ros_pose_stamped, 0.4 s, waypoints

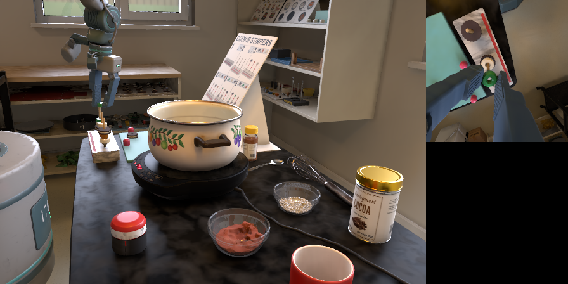R 285 428 150, -12 9 -99, -80 58 15, 23. Base. Camera 284 -710 397, 29 90 -32, 95 -30 2
pose: {position: {x: 0.2849, y: 0.4278, z: 0.1499}, orientation: {x: 0.452, y: -0.889, z: -0.067, w: 0.033}}
gripper: {position: 0.0228}
base: {forward: 0.0000, left: 0.0000, turn_left: 0.000}

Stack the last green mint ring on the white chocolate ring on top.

pose: {position: {x: 0.2847, y: 0.4227, z: 0.1316}, orientation: {x: 0.452, y: -0.889, z: -0.067, w: 0.032}}
gripper: {position: 0.0191}
base: {forward: 0.0000, left: 0.0001, turn_left: 0.000}
